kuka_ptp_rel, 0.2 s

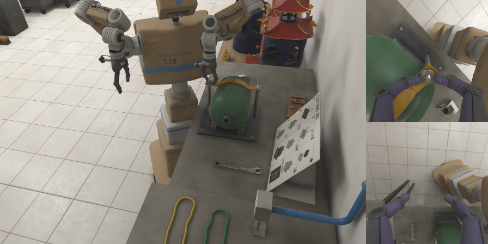R joints 163 29 -139 102 -80 56 -11, 331 -324 334, -3 0 -100, -88 48 3, 69, tips 0 -44 146, 0 43 147. L joints 139 12 -104 128 -57 34 -131, 255 106 208, 0 0 -100, -95 -32 0, 22, tips 0 21 130, 0 -17 130. Torso joints 456. Base. Camera 1491 -300 1066, -74 15 -65, 25 97 -6

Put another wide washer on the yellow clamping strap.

R: GRIP(69.6)
L: PTP_REL {A1 -0.67, A2 -0.22, A3 -0.26, A4 0.39, A5 0.13, A6 -1.01, A7 0.31}
L: GRIP(6.8)
